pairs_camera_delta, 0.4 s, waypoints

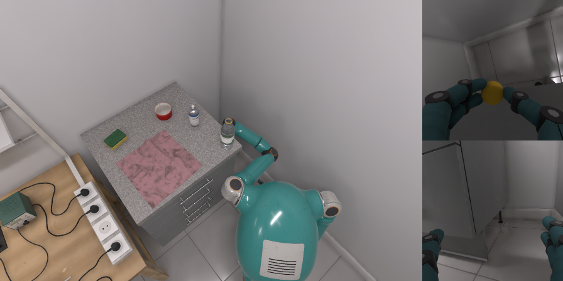R 314 349 1754, -86 -43 28, 51 -70 50, 126, tips 0 -75 146, 12 74 147, -12 74 147. L 97 -44 1658, -2 23 97, 35 91 -21, 22, tips 0 22 146, 12 -16 146, -12 -20 146. Camera 1925, -1 -53 -85

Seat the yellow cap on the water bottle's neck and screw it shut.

R: position x=-1 y=-54 z=-84 rotation rx=+0.1 ry=+0.0 rz=+0.0 thumb thumb_x=+0 thumb_y=+1 thumb_z=+0 index index_x=+0 index_y=-1 index_z=+0 middle middle_x=+0 middle_y=-1 middle_z=+0 | L: position x=+0 y=-54 z=-85 grip=-15 thumb thumb_x=+0 thumb_y=-12 thumb_z=-4 index index_x=+0 index_y=+8 index_z=-3 middle middle_x=+0 middle_y=+10 middle_z=-3
